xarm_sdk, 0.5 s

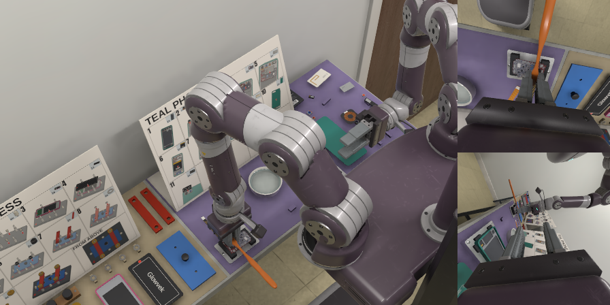R 272 -93 134, 0 100 -1, 1 1 100, 40. L 306 253 37, 1 0 -100, 0 100 0, 12. Base. Camera -296 679 1401, 48 -35 -81, -63 -77 -4
right.set_servo_cartesian([272.2, -92.7, 134.4, 90.4, -0.6, -179.8])
right.set_gripper_position(360)
left.set_servo_cartesian([306.0, 252.6, 37.1, 179.8, 0.6, 179.9])
left.set_gripper_position(107)
base.move(0.0, 0.0, 0.0)

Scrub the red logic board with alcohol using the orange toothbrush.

right.set_servo_cartesian([271.9, -92.8, 134.4, 90.3, -0.6, -179.8])
left.set_servo_cartesian([289.5, 245.7, 34.5, 179.9, 0.5, 179.9])
left.set_gripper_position(0)
base.move(0.1, 0.0, 0.0)
